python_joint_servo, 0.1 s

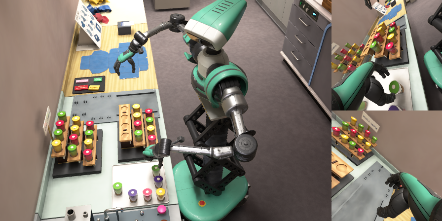R joints 90 86 -79 130 -112 70 -132, 439 -293 253, 0 0 -100, 100 -1 0, 69, tips 15 4 124, 21 89 126, 4 89 125, -13 89 122, -28 89 109. L joints 0 71 -7 113 97 -62 -51, 390 284 93, 0 -1 -100, -39 92 -1, 50, tips 15 -14 125, 24 -79 125, 7 -79 125, -10 -40 66, -21 -40 59. Torso joints 298. Base. Camera 564 1362 1297, -16 -76 -63, -97 23 -2
right.servo_j([1.578, 1.509, -1.381, 2.267, -1.956, 1.215, -2.304])
right.gripper.move(0.069)
right.move_thumb(0.015, 0.004, 0.124)
right.move_index(0.021, 0.089, 0.126)
right.move_middle(0.004, 0.089, 0.125)
right.move_ring(-0.013, 0.089, 0.122)
right.move_little(-0.028, 0.089, 0.109)
left.servo_j([0.006, 1.238, -0.123, 1.972, 1.687, -1.079, -0.888])
left.gripper.move(0.050)
left.move_thumb(0.015, -0.014, 0.125)
left.move_index(0.024, -0.079, 0.125)
left.move_middle(0.007, -0.079, 0.125)
left.move_ring(-0.010, -0.040, 0.066)
left.move_little(-0.021, -0.040, 0.059)
torso.move(0.298)
base.move(0.000, 0.000, 0.000)

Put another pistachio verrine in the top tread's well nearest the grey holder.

right.gripper.move(0.070)
right.move_middle(0.004, 0.088, 0.125)
right.move_little(-0.028, 0.091, 0.109)
left.servo_j([0.002, 1.226, -0.134, 1.959, 1.678, -1.075, -0.907])
